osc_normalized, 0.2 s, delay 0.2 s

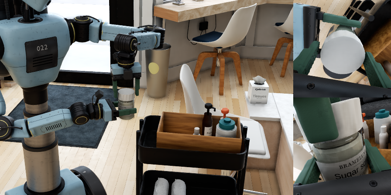R 405 225 891, 34 94 0, 94 -34 1, 66. L 400 207 954, 0 1 -100, 39 92 1, 76. Camera 1720 -743 1683, -71 57 -42, 62 79 1

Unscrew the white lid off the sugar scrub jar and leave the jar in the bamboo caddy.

[0.000, 0.000, 0.000, 0.000, 0.000, 0.000, -0.01, 0.002, -0.001, 0.000, 0.000, 0.000, 0.000, 0.51]
